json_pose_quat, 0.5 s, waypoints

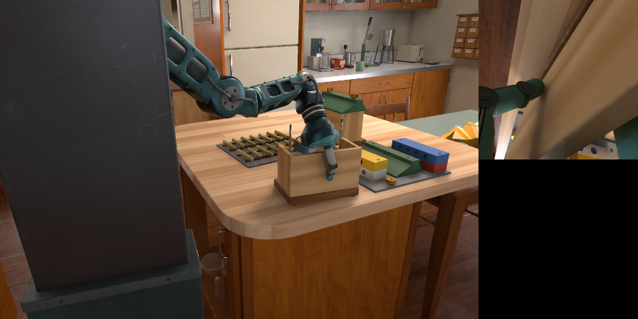R 203 -519 990, 0 -20 -98, 100 -2 0, 25, tips 0 -25 152, 16 9 152, -16 9 152. Base. Camera -577 -77 1377, 90 -23 -37, -26 -97 -3
{"arm": {"position": [0.203, -0.519, 0.990], "rotation": [0.073, 0.711, 0.696, -0.072], "gripper": 0.025, "thumb": [0.000, -0.025, 0.152], "index": [0.016, 0.009, 0.152], "middle": [-0.016, 0.009, 0.152]}, "base": [0.000, 0.000, 0.000]}

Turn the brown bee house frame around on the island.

{"arm": {"gripper": 0.015, "index": [0.009, 0.005, 0.152], "middle": [-0.009, 0.006, 0.152]}}
